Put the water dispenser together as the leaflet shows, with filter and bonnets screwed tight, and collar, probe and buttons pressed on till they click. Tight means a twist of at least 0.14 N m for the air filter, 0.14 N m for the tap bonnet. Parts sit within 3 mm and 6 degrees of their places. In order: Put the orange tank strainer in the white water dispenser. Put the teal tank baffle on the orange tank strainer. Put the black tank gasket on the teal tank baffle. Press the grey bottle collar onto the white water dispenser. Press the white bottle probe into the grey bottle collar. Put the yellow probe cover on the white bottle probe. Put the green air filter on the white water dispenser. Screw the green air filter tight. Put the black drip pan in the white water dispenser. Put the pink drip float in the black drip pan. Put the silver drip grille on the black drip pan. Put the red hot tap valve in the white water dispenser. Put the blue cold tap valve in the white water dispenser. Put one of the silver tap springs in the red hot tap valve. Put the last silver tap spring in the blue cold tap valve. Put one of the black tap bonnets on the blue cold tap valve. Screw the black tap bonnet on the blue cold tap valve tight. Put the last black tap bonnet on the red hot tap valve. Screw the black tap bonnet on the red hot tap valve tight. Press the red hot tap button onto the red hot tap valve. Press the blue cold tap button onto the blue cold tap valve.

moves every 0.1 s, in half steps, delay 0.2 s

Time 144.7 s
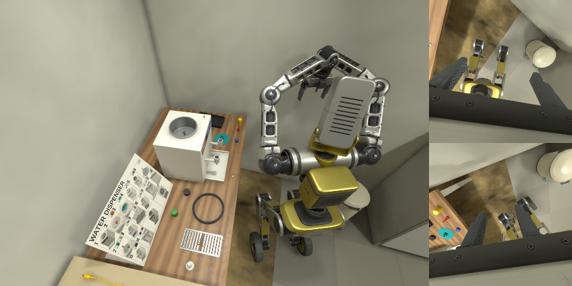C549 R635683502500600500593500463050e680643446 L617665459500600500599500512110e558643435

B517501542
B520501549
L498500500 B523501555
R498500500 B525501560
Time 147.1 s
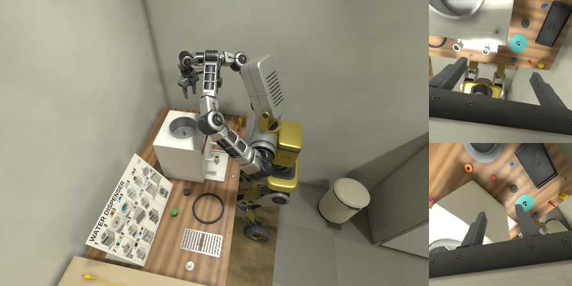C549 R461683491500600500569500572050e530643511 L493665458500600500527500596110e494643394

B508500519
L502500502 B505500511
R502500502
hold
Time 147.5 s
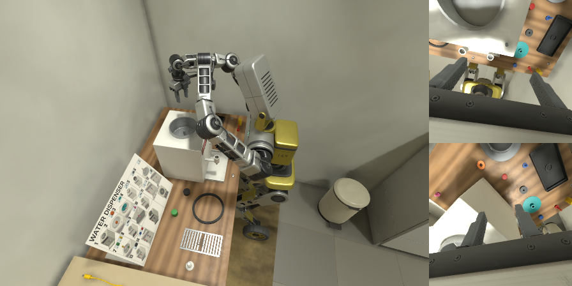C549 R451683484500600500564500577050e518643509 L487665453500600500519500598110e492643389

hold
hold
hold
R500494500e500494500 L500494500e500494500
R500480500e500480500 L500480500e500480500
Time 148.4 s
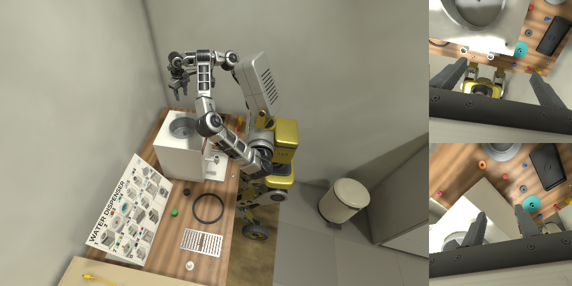C549 R451678484500600500564500577050e517639509 L486660453500600500519500598110e492639389

R500462500e500462502 L500464500e498462498
R500470500e500462504 L500470500e494464496
R500486500e500474506 Le494478496
L500498500
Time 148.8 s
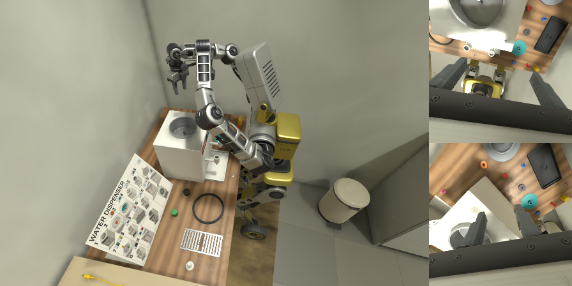C549 R451668484500600500564500577050e517630508 L486651453500600500519500598110e492630389

hold
hold
hold
R488520508500512500505 L498506474500496496500e498494468
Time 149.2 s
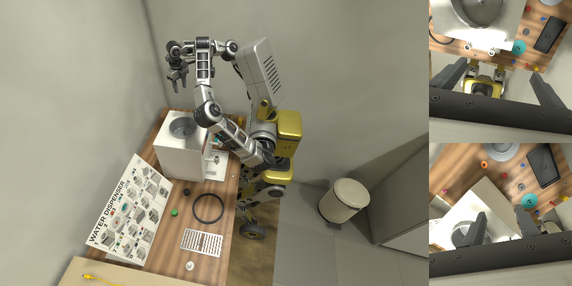C549 R451667484500600500564500577050e517627509 L486649453500600500519500598110e491627389

R472544516498526498500 L494516442498490490460e498486434
R456570520498538498500 L490526414498484484460e504482404
R448586522498546498500 L490532396498482480460e506492388
R448594520496548498500e458558502 L490536390498480480463e496514386
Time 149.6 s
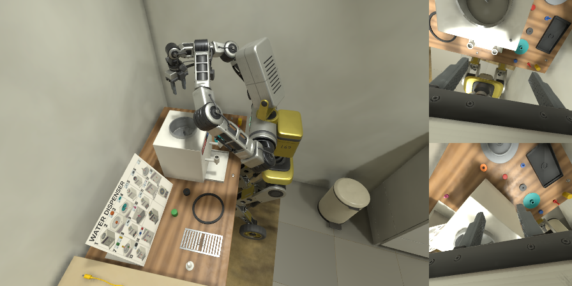C549 R449671486501600499571500571055e515629509 L486651447504600499516500599090e491625382

R450598514496548498500e458564504 L488540390498480482500e492532392
R452600510496550498500e460568502 L486546392500480482500e494542394
R454600504494548500500 L486550394500482484500e502548398
R456602500492546500500 L484554398500482486500e508552406
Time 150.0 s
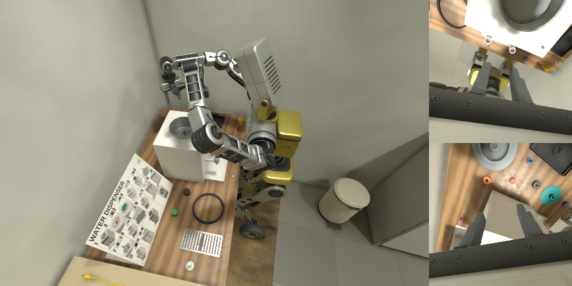C549 R437692490502600496591500541055e506641509 L484659423518598500501500600033e491628357

R462604496490546500500 L484558402500482490500e514556410
R466606492490546500500 L482564406500482492500e522558416
R470606490490546502500 L482572412500482494500e526560424
R474606486488544504500 L480580418500482496500e530560432
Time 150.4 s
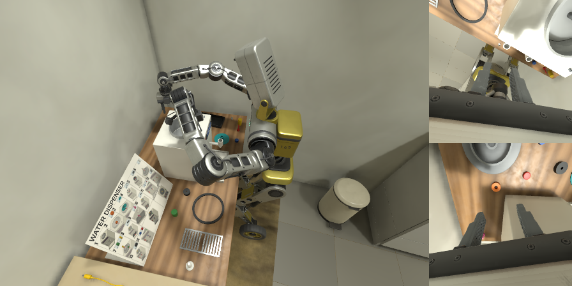C549 R428715490501599490600500505055e498656507 L480671400528596504486499599033e493639335

R482606484486544504500 L482586424498484500500
R492608484486544506500 L484594434498484502500
R502604484486542506500 L484600446498484506500
R512586486488534506500e512534536 L486608458496486508500
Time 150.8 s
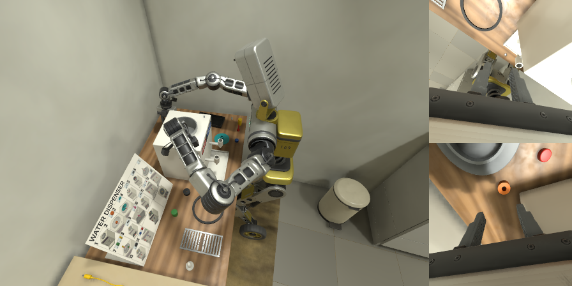C549 R422739487495598481596500471055e495670506 L477689382530595509473500596033e499653319

R514562490492526506500e514522534 L490612470496486510500
R510530496496514504500 L494616482494486512500
R504508500 L496616492494486514500
L498616504494486516500e502520494
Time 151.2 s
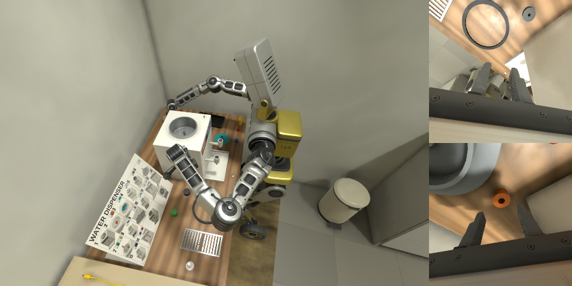C549 R424758484485596476584500446055e497678512 L474713372524597510462500592033e506665311

R500500500 L502616512492486516500
L506614522490486518500
L508610526490486518500
L508590526492488516500
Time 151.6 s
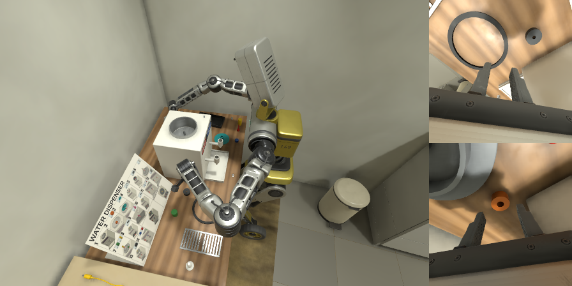C549 R424759484484596475583500445055e498677513 L473739372512599506452500588033e506671310

L508564522494492512500
L504534514e480504516
L502510504
hold
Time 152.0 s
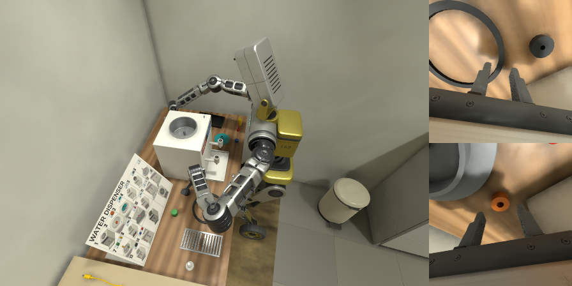C549 R424759484484596476583500445055e498677513 L475759378501600500445500583033e498676315

hold
R500512498
R502524498
R502528498
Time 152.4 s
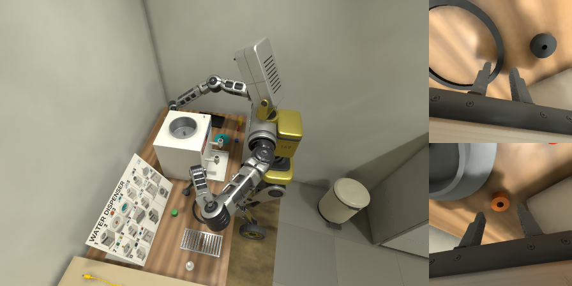C549 R424759484484596476583500445055e498677513 L475760378500600500445500583033e497675316

R500526500
R500522500
R500518500
hold
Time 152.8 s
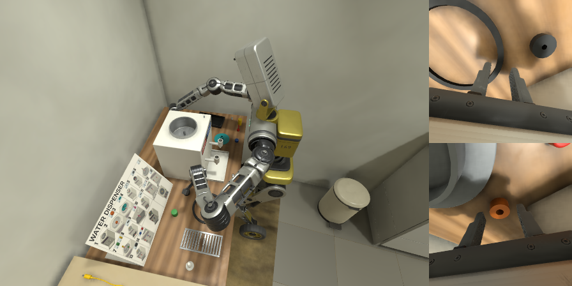C549 R425764483484596475584500445055e497681511 L475760378500600500445500583033e497675316

hold
R500500500500500500460
R500500500500500500460
R500500500500500500460
